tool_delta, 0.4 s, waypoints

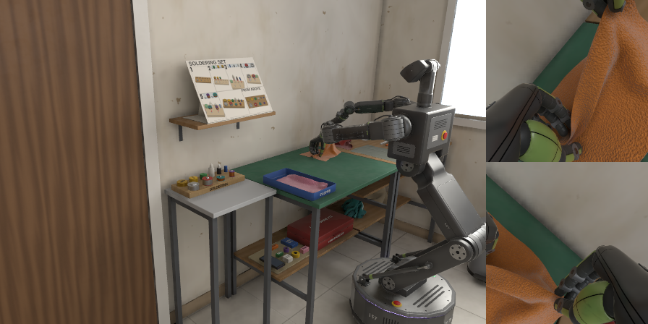R 560 614 2400, 1 100 0, -75 1 66, 0, tips 15 37 125, 22 51 126, 4 51 127, -13 47 122, -28 49 110. L 465 695 2289, -3 100 2, 43 3 -90, 16, tips 15 -29 125, 21 -61 126, 4 -59 125, -13 -55 121, -28 -59 109. Base. Camera 711, 0 31 95, 100 0 0

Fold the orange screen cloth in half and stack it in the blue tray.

R500500500t501521492i498489495m501492496r500500500l500501500 L500500500500500500484t500490500i500509500m500508500r500508500l500508500 B500500500
